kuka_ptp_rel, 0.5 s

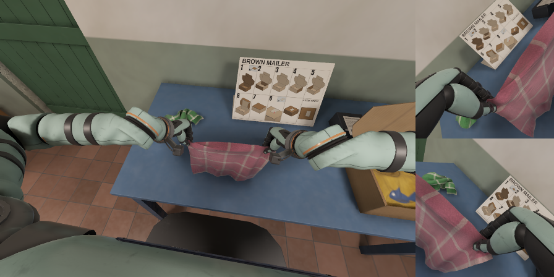R joints 65 66 -78 140 57 -81 116, 362 -121 264, 0 17 -99, 98 18 3, 0, tips 13 34 105, 17 43 106, 4 40 106. L joints 46 61 -60 139 58 -85 101, 361 117 254, 0 -18 -98, -97 25 -4, 0, tips 13 -33 105, 18 -43 106, 3 -37 105. Torso joints 383. Base. Head 9 54. Camera 73 11 704, 56 9 -82, 15 -99 0

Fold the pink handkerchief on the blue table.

R: PTP_REL {A1 -2.76, A2 -2.05, A3 -0.93, A4 -3.59, A5 -4.15, A6 2.25, A7 -1.68}
L: PTP_REL {A1 -3.87, A2 -2.35, A3 -1.96, A4 -4.22, A5 -6.85, A6 4.17, A7 -3.05}
L: GRIP(0.5)
